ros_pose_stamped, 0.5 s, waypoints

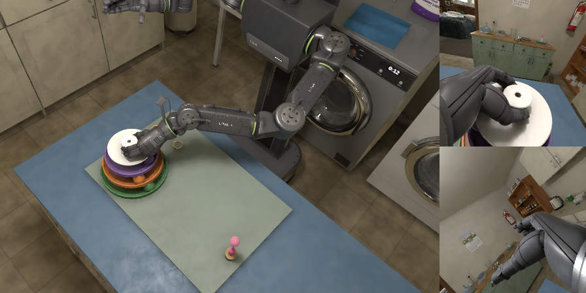R 578 -190 470, 92 40 0, 39 -90 21, 81, tips 13 -10 103, 18 89 104, 3 90 105, -11 90 102, -24 88 86. L 724 -43 159, 30 -72 -63, -93 -36 -3, 41, tips 17 -12 104, 22 -66 105, 7 -67 105, -8 -36 47, -18 -35 43. Base. Camera 1065 539 1076, -47 -34 -81, -68 73 8
right_pose: {position: {x: 0.5785, y: -0.1896, z: 0.4700}, orientation: {x: -0.672, y: -0.216, z: -0.705, w: 0.071}}
right_gripper: {position: 0.0806}
right_thumb: {thumb_x: 0.0125, thumb_y: -0.0104, thumb_z: 0.1033}
right_index: {index_x: 0.0177, index_y: 0.0890, index_z: 0.1043}
right_middle: {middle_x: 0.0033, middle_y: 0.0896, middle_z: 0.1053}
right_ring: {ring_x: -0.0105, ring_y: 0.0899, ring_z: 0.1022}
right_little: {little_x: -0.0237, little_y: 0.0879, little_z: 0.0858}
left_pose: {position: {x: 0.7237, y: -0.0428, z: 0.1589}, orientation: {x: 0.740, y: -0.515, z: 0.364, w: 0.234}}
left_gripper: {position: 0.0415}
left_thumb: {thumb_x: 0.0168, thumb_y: -0.0121, thumb_z: 0.1043}
left_index: {index_x: 0.0216, index_y: -0.0657, index_z: 0.1054}
left_middle: {middle_x: 0.0066, middle_y: -0.0666, middle_z: 0.1046}
left_ring: {ring_x: -0.0083, ring_y: -0.0357, ring_z: 0.0467}
left_little: {little_x: -0.0184, little_y: -0.0351, little_z: 0.0429}
base: {forward: 0.0000, left: 0.0000, turn_left: 0.000}

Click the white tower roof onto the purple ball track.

right_pose: {position: {x: 0.5795, y: -0.1900, z: 0.4699}, orientation: {x: -0.671, y: -0.216, z: -0.705, w: 0.071}}
left_pose: {position: {x: 0.7246, y: -0.0429, z: 0.1663}, orientation: {x: 0.743, y: -0.514, z: 0.358, w: 0.237}}
left_gripper: {position: 0.0265}
left_thumb: {thumb_x: 0.0180, thumb_y: -0.0558, thumb_z: 0.0863}
left_index: {index_x: 0.0177, index_y: -0.0407, index_z: 0.0985}
left_middle: {middle_x: 0.0047, middle_y: -0.0437, middle_z: 0.0970}
left_ring: {ring_x: -0.0083, ring_y: -0.0358, ring_z: 0.0464}
left_little: {little_x: -0.0179, little_y: -0.0343, little_z: 0.0436}
